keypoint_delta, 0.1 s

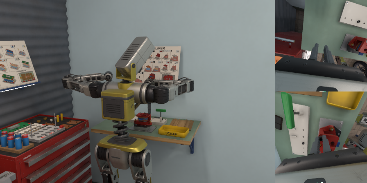R 78 526 1874, 0 100 0, 1 0 -100, 11. L -207 470 1929, 5 99 13, 93 0 -38, 19. Base. Camera 651, 0 20 98, 100 1 0

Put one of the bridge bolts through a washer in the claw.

R499501500509500488490500514 L500500500 B500500500
